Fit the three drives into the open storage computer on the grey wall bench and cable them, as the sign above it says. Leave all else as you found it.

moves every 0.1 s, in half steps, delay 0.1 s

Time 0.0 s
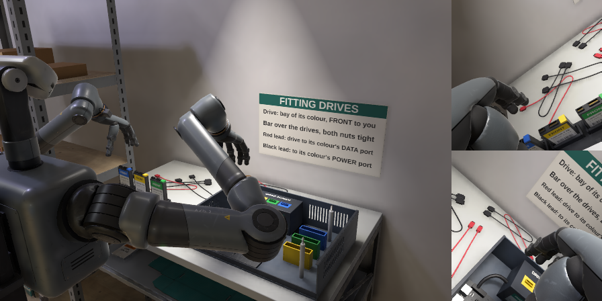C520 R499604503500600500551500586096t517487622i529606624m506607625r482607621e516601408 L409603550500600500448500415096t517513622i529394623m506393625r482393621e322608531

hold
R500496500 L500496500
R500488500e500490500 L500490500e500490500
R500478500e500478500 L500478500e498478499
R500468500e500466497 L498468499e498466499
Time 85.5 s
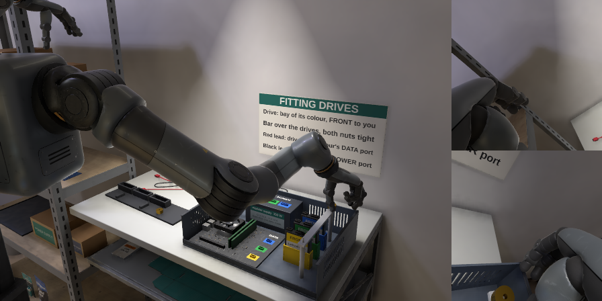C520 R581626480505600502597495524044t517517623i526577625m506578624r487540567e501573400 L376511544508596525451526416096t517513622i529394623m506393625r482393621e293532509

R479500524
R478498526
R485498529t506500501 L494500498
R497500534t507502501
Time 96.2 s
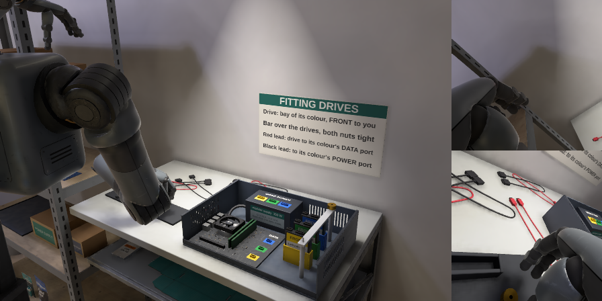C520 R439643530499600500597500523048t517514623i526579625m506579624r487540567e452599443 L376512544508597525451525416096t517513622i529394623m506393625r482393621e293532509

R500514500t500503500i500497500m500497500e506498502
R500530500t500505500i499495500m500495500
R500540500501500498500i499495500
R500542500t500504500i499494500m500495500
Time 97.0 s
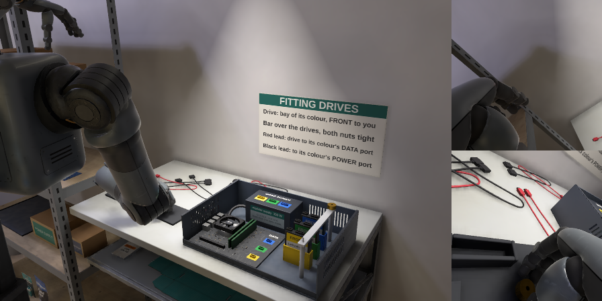C520 R439653531500600501597500523032t517521623i526569625m506570624r487540567e452599443 L377512544508597525451525416096t517513622i529394623m506393625r482393621e293532509

Ri499494500m500495500
Rt500504500m500495500
Rt500505500i500496500m500495500
Rt501505500i499494500m500495500
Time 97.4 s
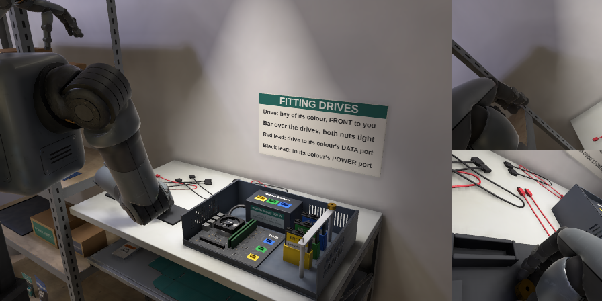C520 R439653531500600501597500523024t516523624i525563625m506564625r487540567e452599443 L376512544508597525451525416096t517513622i529394623m506393625r482393621e293532509

Rt501506500m500495500
Rt501507500i500495500m500495500
R504506498t501508500i499494500m500495500
Rt501505499i500498499m500499499
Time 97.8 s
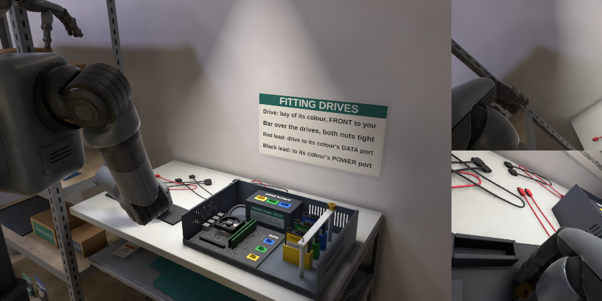C520 R439653531499600501597500523017t516524624i524557625m506559625r487540567e452599442 L376512544508597525451526416096t517513622i529394623m506393625r482393621e293532509

R504506498t501514497i500495498m500496498r500500499
R504498498t502524493i499491496m500492496r500500497
R504484498t503531489i499487494m500488494
R506454500t503528490r500500497
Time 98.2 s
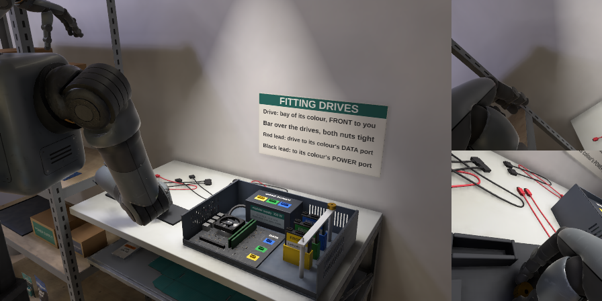C520 R439653530500600501597500523014t516527624i524556625m506559625r487540565e452599442 L376512544508597525451525416096t517513622i529394623m506393625r482393621e293532509

R505424497500498500500t504528490i499485494m500486493r500500497
R505402494r500500497e519496506
R508396491498496499500r500500497
R528408477498494499500
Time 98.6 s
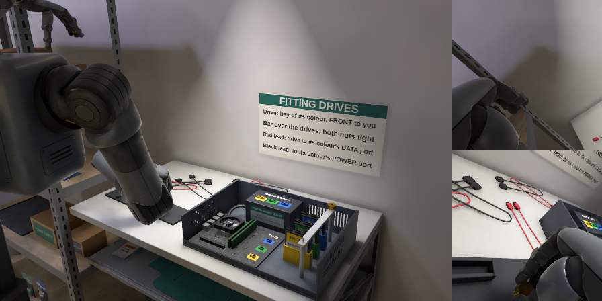C520 R440636530500600501597500524013t516528624i524557625m506559625r487540561e454599442 L377512544508597525451525416096t517513622i529394623m506393625r482393621e293533509

R551430459r500501497
R574460442500496500500
R584484433500494500500e563502425
R587496430500494500500r500501498e563496415
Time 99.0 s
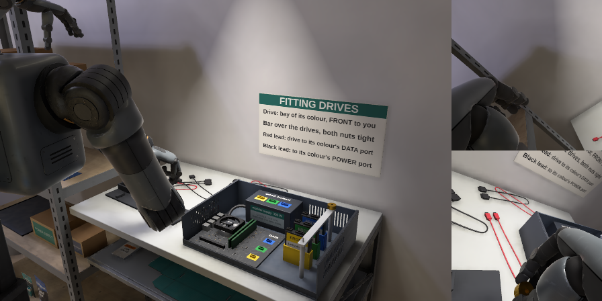C520 R452623520500600501596500528013t516528624i524557625m506559625r487541558e462600436 L376512545508597525451525416096t517513622i529394623m506393625r482393621e293533509

R587498430498494499500e556490411
R586498431498494499500e550486408
R584498433498494499500e546480407
R584498433500496500500e541472406
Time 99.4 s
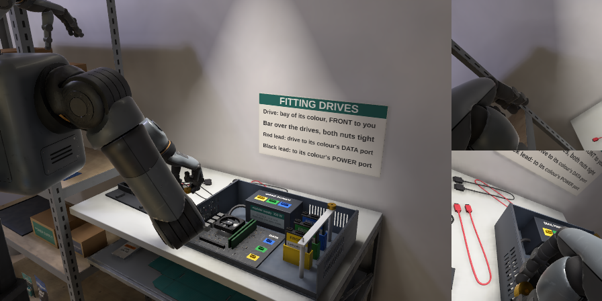C520 R471622505500600501594500533013t516528624i524557625m506559625r487542556e474598416 L377512544508597525451525416096t517513622i529394623m506393625r482393621e293533509

R587498430500496500500
R587498430498494499500
R587496430498494499500
R587496430500496500500
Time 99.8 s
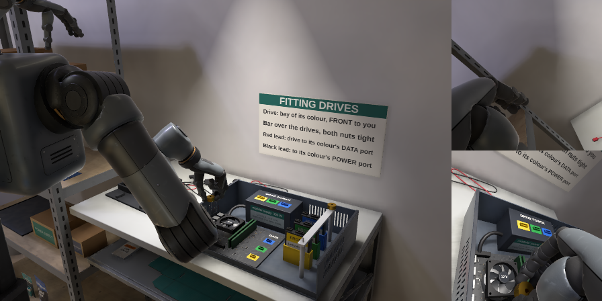C520 R489622489500600500593500537013t516528624i524557625m506559625r486542556e482591395 L377512544508597525451525416096t517513622i529394623m506393625r482393621e293533509

R586498431500496500500e509444410
R586498431500496500500e504440416
R587496430498494499500
R586498429498494499500
